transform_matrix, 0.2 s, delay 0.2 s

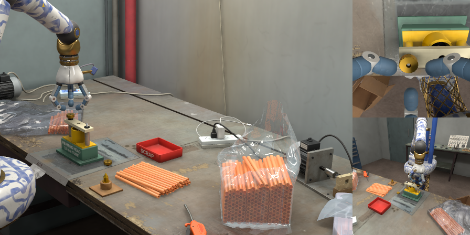R 483 249 150, 0 -1 -100, -50 -87 1, 37, tips 0 -26 133, 22 14 132, -23 13 132. Base. Camera -387 -1312 718, 61 72 -32, 77 -64 2
matrix: 0.865 -0.501 -0.003 0.483 -0.501 -0.865 -0.009 0.249 0.002 0.009 -1.000 0.150; gripper: 0.037; thumb: 0.000 -0.026 0.133; index: 0.022 0.014 0.132; middle: -0.023 0.013 0.132
base: 0.000 0.000 0.000

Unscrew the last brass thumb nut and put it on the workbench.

matrix: 0.808 -0.589 -0.001 0.483 -0.589 -0.808 -0.001 0.252 -0.001 0.001 -1.000 0.147; thumb: 0.000 -0.027 0.133
